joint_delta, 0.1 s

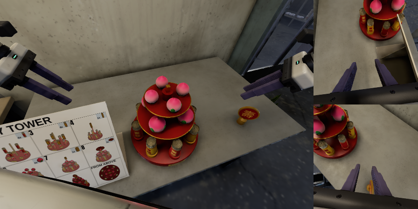R joints 65 52 -48 88 -88 86 -36, 550 -243 206, 20 47 -86, 92 -40 -1, 36. L joints 101 96 -90 112 -68 81 -43, 386 383 229, 23 -40 -89, -87 -50 0, 57. Torso joints 378. Base. Head 12 50. Camera 145 16 542, 63 13 -77, 21 -98 0

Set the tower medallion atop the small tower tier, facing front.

R500495491406504525367500 B500500500
